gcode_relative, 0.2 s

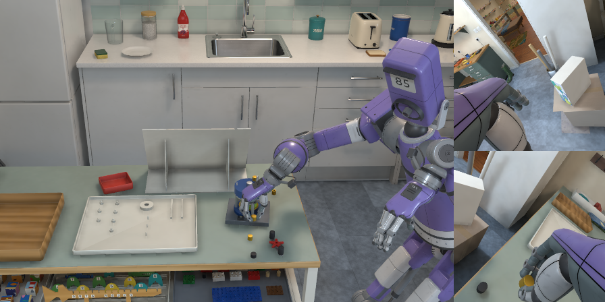R 552 -120 132, 0 0 -100, 100 -6 0, 10, tips 15 33 124, 24 58 125, 7 58 125, -10 42 57. L 362 385 396, 0 0 -100, -94 -34 0, 96, tips 15 12 123, 21 -106 124, 4 -106 125, -13 -107 122. Base. Camera 1018 1305 1169, -22 -86 -47, -97 24 2

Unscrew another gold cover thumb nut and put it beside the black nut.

T1 G91 G1 X2.0 Y6.6 Z-43.3 A-0.2 B0.2 C-0.5 S0.0
T1 M100 (thumb) 0.0 2.9 -1.1
T1 M100 (index) -0.3 -1.7 -0.2
T1 M100 (middle) -0.8 -1.0 -1.1
T1 M100 (ring) 0.0 1.2 -1.2
